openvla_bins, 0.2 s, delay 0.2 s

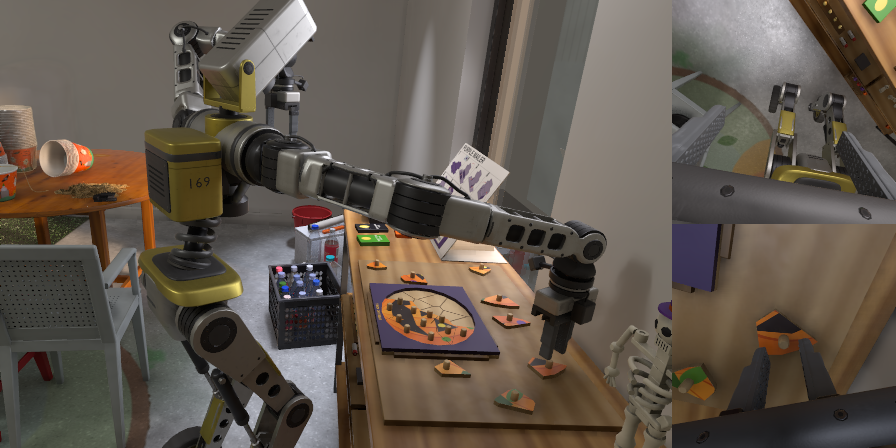R 394 225 873, -6 94 35, 86 -13 49, 30. L -155 -254 1365, -6 94 34, 61 31 -73, 110. Base. Camera 549, 6 -94 -34

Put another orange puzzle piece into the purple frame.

128 133 130 128 128 128 69 128 128 128 128 128 128 255 128 128 128
